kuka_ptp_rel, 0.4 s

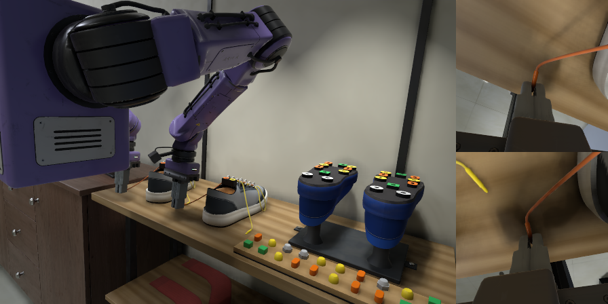R joints 110 8 50 105 -52 -60 96, 377 -3 836, -12 0 -99, -1 -100 0, 4. L joints 133 33 16 131 -64 -40 92, 335 220 835, -11 -4 -99, 33 -94 0, 4. Torso joints 754. Base. Camera -131 -578 1124, 77 61 -17, 63 -78 5

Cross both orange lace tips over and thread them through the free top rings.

R: PTP_REL {A1 -1.96, A2 0.12, A3 -0.22, A4 -3.53, A5 1.45, A6 -0.99, A7 -4.50}
R: GRIP(17.7)
L: PTP_REL {A1 -2.75, A2 -0.05, A3 1.00, A4 -3.86, A5 2.74, A6 -0.79, A7 -2.29}
L: GRIP(17.6)
